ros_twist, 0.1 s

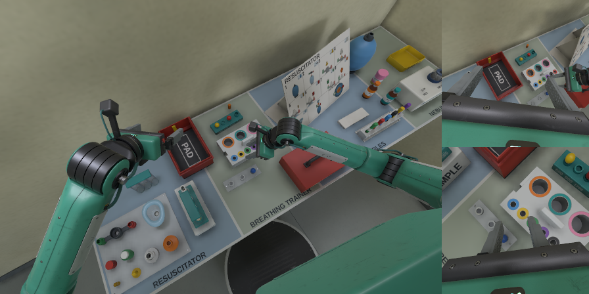R 505 -40 126, 26 45 -85, 87 -49 1, 43. L 550 227 422, 59 -44 -68, -55 -83 7, 110. Base. Camera 234 160 895, 39 -12 -91, -40 -92 -5

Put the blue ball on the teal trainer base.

right_twist: {linear: {x: -0.155, y: -0.037, z: -0.092}, angular: {x: -0.06, y: 0.02, z: -0.04}}
right_gripper: {position: 0.043}
left_twist: {linear: {x: 0.000, y: 0.000, z: 0.000}, angular: {x: 0.00, y: 0.00, z: 0.00}}
left_gripper: {position: 0.110}
cmd_vel: {linear: {x: 0.000, y: 0.000}, angular: {z: 0.00}}
